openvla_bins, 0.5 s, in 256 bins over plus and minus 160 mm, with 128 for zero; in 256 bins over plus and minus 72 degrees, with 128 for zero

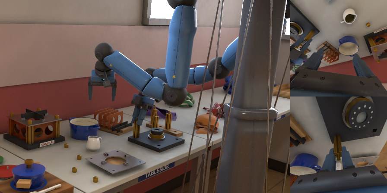R -38 117 1759, -29 96 -4, 76 20 -62, 22. L -185 0 1637, -11 78 61, -99 -5 -12, 86. Base. Camera 613, 7 -97 -23

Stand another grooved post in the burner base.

128 128 128 128 128 128 91 128 128 128 128 128 128 234 128 128 128
